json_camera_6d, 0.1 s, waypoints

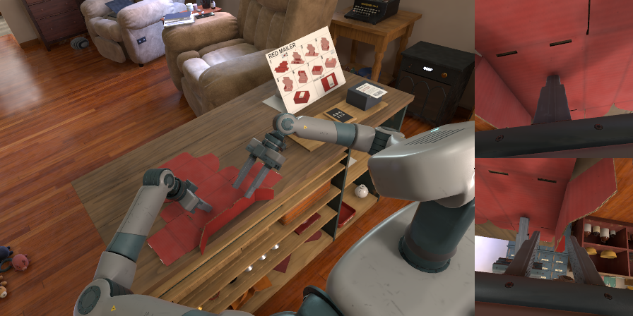R 17 105 1043, -54 84 7, 65 46 -60, 49. L -104 174 1093, 46 42 78, -62 -48 62, 0. Base. Camera 863, -10 -74 -66
{"right": {"position": [0.017, 0.105, 1.043], "rotation": [0.539, 0.281, 0.794, 0.649, 0.462, -0.604], "gripper": 0.049}, "left": {"position": [-0.104, 0.174, 1.093], "rotation": [-0.638, 0.769, -0.040, -0.619, -0.481, 0.621], "gripper": 0.000}, "base": [0.000, 0.000, 0.000]}

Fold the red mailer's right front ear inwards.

{"right": {"position": [0.109, 0.093, 1.023], "rotation": [0.462, 0.395, 0.794, 0.654, 0.452, -0.606], "gripper": 0.049}, "left": {"position": [-0.101, 0.183, 1.100], "rotation": [-0.643, 0.765, -0.047, -0.615, -0.477, 0.628], "gripper": 0.000}, "base": [0.000, 0.001, 0.000]}
